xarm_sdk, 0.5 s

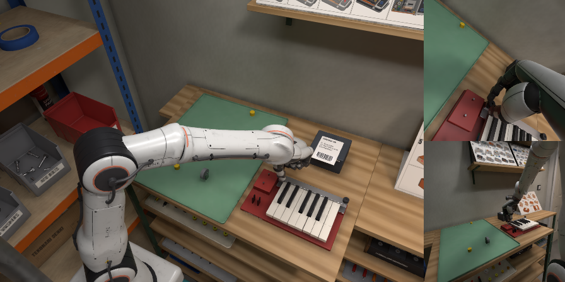R 577 -277 949, -3 -1 -100, 100 -8 -3, 0, tips 12 52 177, 30 80 178, 9 63 99, -14 58 88, -31 57 80. Base. Camera -86 -450 1801, 58 38 -71, 47 -88 -9
arm.set_servo_cartesian([576.7, -277.0, 949.0, -178.4, 0.7, 85.7])
arm.set_gripper_position(0)
arm.move_thumb(11.5, 51.7, 176.9)
arm.move_index(29.7, 79.6, 178.1)
arm.move_middle(9.4, 62.9, 99.1)
arm.move_ring(-13.8, 58.5, 88.4)
arm.move_little(-30.6, 56.9, 79.8)
base.move(0.0, 0.0, 0.0)

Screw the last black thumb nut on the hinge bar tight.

arm.set_servo_cartesian([576.8, -277.7, 949.1, -178.4, 0.7, 85.6])
arm.move_thumb(21.1, 48.3, 176.8)
arm.move_index(22.5, 84.2, 178.0)
arm.move_middle(9.4, 62.8, 99.1)
arm.move_ring(-13.9, 58.5, 88.6)
arm.move_little(-30.0, 57.0, 79.3)
base.move(-0.1, -0.1, 0.0)
